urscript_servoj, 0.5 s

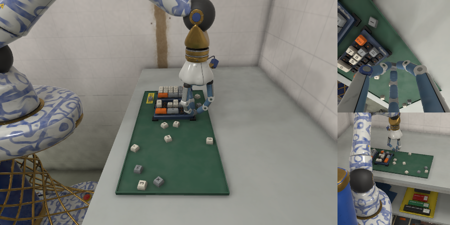R joints -19 47 -30 79 24 61 56, 607 5 62, -1 -1 -100, 32 -95 1, 14, tips 0 -14 146, 13 8 147, -13 8 147. Torso joints 497. Base. Camera 554 -497 372, -4 84 -54, 100 3 -3
servoj([-0.3392, 0.8166, -0.5268, 1.3872, 0.4201, 1.0565, 0.9831])
rq_move(230)
set_thumb([0.000, -0.014, 0.146])
set_index([0.013, 0.008, 0.147])
set_middle([-0.013, 0.008, 0.147])
set_torso([0.497])
set_base([0.000, 0.000, 0.0000])

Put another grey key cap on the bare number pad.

servoj([-0.2801, 0.7502, -0.3259, 1.4409, 0.2559, 1.0042, 0.2964])
rq_move(254)
set_thumb([0.000, -0.011, 0.145])
set_index([0.010, 0.006, 0.145])
set_middle([-0.010, 0.006, 0.145])
